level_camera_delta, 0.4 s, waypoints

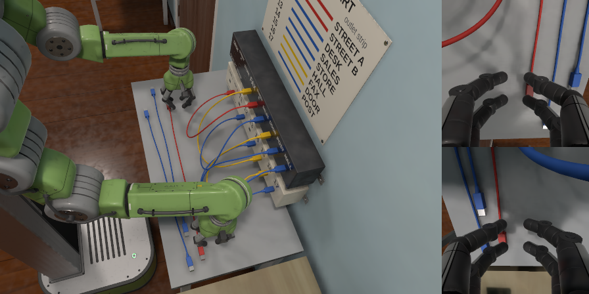R 56 880 277, -10 100 -1, 97 10 21, 21, tips 18 -18 147, 18 19 146, -18 19 147, -18 -19 147. L -65 879 740, -4 100 -1, -96 -4 -28, 21, tips 19 18 146, 18 -18 146, -18 -18 147, -18 19 147. Base. Camera 925, 8 84 54, 100 -10 0

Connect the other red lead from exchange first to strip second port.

R496498499500500499501t500499500i500500500m500501500r500499500 L496498499500500499501i500500500m500499500r500500500 B477500500
